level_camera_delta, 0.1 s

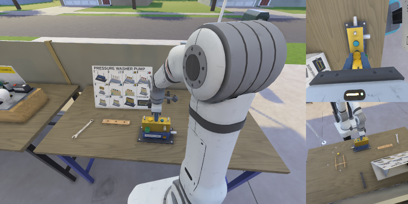R 19 521 450, 0 100 0, -7 0 -100, 24. Base. Camera 703, 0 67 74, 100 0 0

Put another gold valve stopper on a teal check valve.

R500509500500500500477 B500500500
